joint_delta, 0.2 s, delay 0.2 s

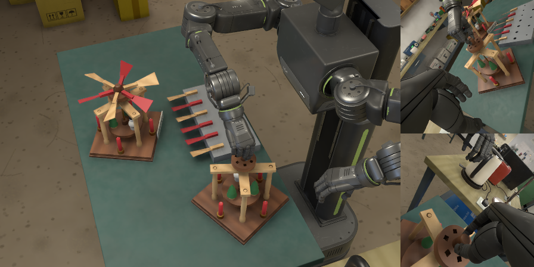R joints 101 -1 -88 88 107 -54 -8, 379 214 226, -1 1 -100, -10 99 2, 5, tips 14 26 104, 13 50 106, 5 38 53, -9 36 47, -18 35 43. L joints 72 137 -60 128 136 -67 -44, 236 423 262, 0 0 -100, -82 58 0, 36, tips 12 -15 104, 18 -63 105, 3 -64 105, -10 -64 102, -23 -66 92. Torso joints 664. Base. Camera 739 935 1233, -21 -62 -75, -94 33 -1

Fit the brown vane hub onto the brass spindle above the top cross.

R502501503501501496501503t501498500i500503500m500500500r500500500l500500500 L500500501500500500500501t500500500i500500500m500500500r500499500 B500500500
